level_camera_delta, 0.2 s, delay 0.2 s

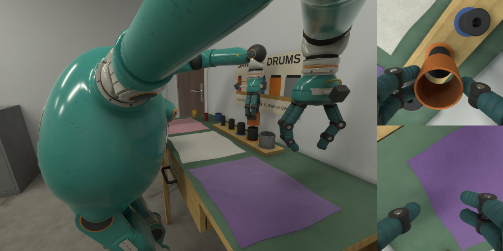R 258 160 367, -1 100 0, -100 -1 9, 44, tips 0 -31 145, 12 30 147, -12 30 147. L 263 175 715, 1 100 -3, 57 1 82, 42, tips 0 30 145, 12 -29 146, -12 -29 146. Base. Camera 1160, -1 28 96, 100 5 0

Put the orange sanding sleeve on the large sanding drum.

R500500500500500500499t500500500i500500500m500500500 L499512500500500500485t500489497i500509498m500509498
